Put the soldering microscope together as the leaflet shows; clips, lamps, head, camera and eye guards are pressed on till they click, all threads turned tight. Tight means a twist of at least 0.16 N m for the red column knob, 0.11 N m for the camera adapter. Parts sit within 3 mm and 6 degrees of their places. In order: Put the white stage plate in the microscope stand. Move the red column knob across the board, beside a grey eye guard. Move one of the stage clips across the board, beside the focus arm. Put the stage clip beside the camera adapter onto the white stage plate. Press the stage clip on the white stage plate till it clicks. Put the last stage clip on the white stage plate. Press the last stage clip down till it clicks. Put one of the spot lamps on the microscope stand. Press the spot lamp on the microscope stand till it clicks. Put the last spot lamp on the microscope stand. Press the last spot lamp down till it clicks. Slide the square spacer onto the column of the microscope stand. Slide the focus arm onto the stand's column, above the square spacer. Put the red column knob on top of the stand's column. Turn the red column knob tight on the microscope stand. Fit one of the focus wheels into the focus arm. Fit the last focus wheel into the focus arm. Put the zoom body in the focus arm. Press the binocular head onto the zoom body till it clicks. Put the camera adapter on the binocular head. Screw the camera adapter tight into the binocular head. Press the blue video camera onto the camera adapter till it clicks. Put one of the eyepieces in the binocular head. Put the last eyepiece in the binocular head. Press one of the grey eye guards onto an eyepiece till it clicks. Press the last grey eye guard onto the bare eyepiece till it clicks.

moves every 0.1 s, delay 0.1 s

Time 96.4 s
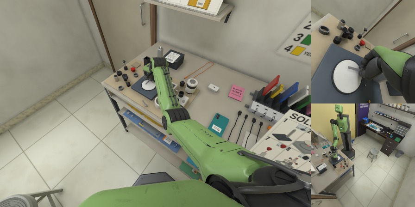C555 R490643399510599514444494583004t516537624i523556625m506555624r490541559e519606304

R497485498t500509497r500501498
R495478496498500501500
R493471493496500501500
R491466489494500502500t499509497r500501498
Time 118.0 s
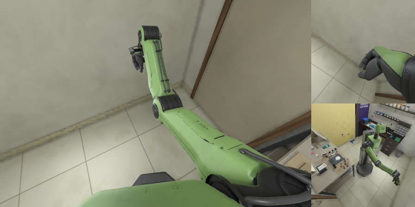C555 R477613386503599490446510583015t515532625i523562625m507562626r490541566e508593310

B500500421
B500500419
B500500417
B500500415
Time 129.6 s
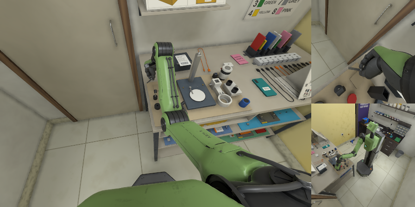C555 R492624382509599495445509583004t514538624i523557625m506556624r490543555e517606303

hold
hold
hold
B500500501
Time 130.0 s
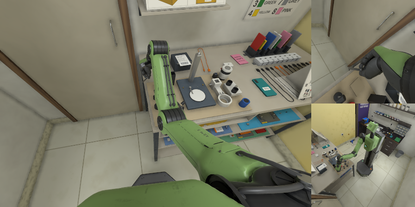C555 R488623382509600497441508580004t514538624i523557625m506556624r490543555e514605303

R499500500 B500500505
B500500512
B500500520
B500500526
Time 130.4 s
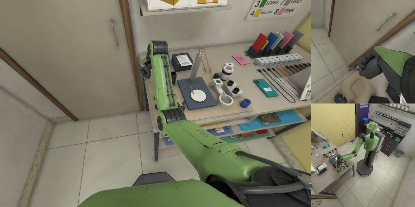C555 R487623382509600497441507580004t514538624i523557625m506556624r490543555e514605303

R499499500 B500500532
B500500538
B500500544
B500500550
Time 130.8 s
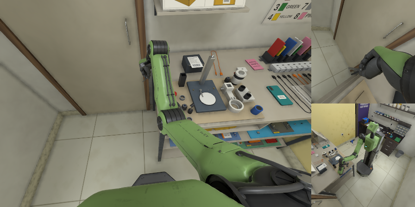C555 R487623382509600497441507580004t514538624i523557625m506556624r490543555e512605303

R499500500500499500500 B500500555
B500500560
B500500564
R500500500500500500500 B500500568
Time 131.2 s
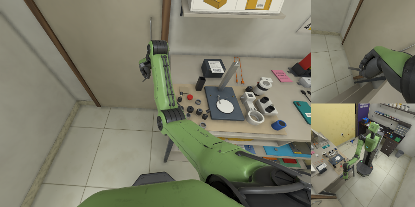C555 R487623382509600497440507580004t514538624i523557625m506556624r490543555e514605303

B500500571
R499500499 B500500575
B500500578
B500500581
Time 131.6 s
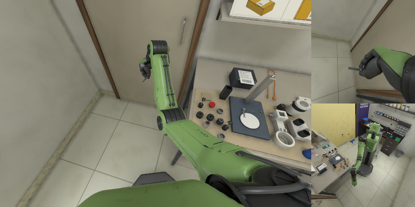C555 R487623382509600497440507580004t514538624i523557625m506556624r490543555e511605303

B500500583
B500500584
B500500585
B500500586
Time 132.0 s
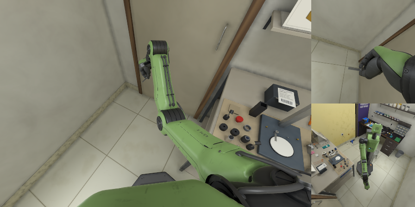C555 R487623382509600497440508580004t514538624i523557625m506556624r490543555e514605303

B500500585
B500500585
B500500583
B500500582
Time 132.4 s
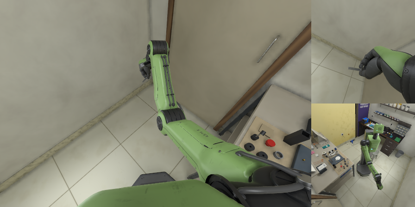C555 R487623382509600497440508580004t514538624i523557625m506556624r490543555e511605303

B500500579
B500500577
B500500573
B500500570
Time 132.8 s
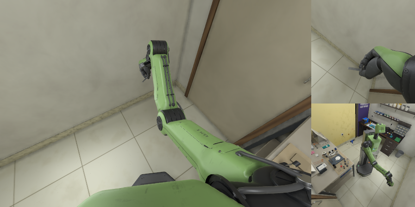C555 R487623382509600497440508580004t514538624i523557625m506556624r490543555e512605303

R500500500 B500500566
B500500562
B500500556
B500500551
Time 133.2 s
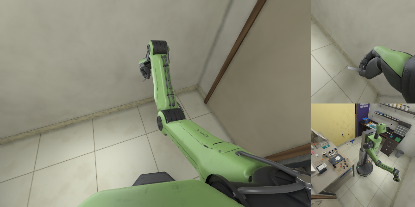C555 R487623382509600497440508580004t514538624i523557625m506556624r490543555e514605303

B500500546
B500500540
R501500500 B500500534
B500500528
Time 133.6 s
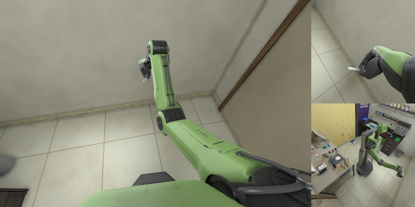C555 R487623382509600497440508580004t514538624i523557625m506556624r490543555e514605303

B500500522
B500500515
R501499499 B500500508
B499500503
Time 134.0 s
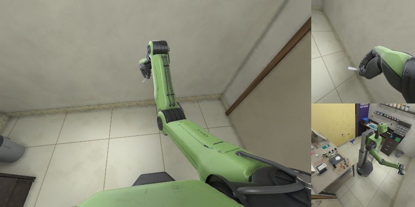C555 R487623382509600497440508580004t514538624i523557625m506556624r490543555e514605303

B496500500
R500500500 B490500499
B484500499
B478500500
